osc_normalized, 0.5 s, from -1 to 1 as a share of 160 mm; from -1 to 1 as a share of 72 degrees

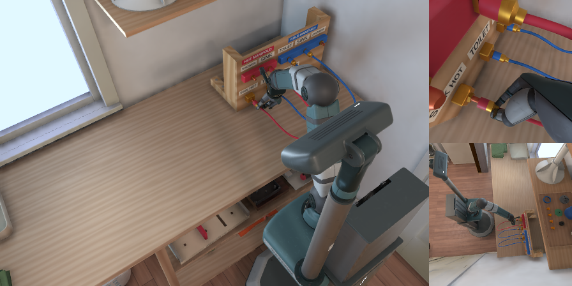R 582 -163 73, 41 49 -77, -12 -81 -58, 0, tips 14 35 124, 16 56 125, 7 45 63. Base. Camera -252 579 1273, 53 -31 -79, -57 -82 -5

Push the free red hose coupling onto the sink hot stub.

[0.136, 0.021, 0.001, 0.002, -0.001, 0.011, 1.00, 0.000, 0.000, 0.000, 0.000, 0.000, 0.000, 0.000, 0.000, 0.000, 0.000, 0.000, 0.000]
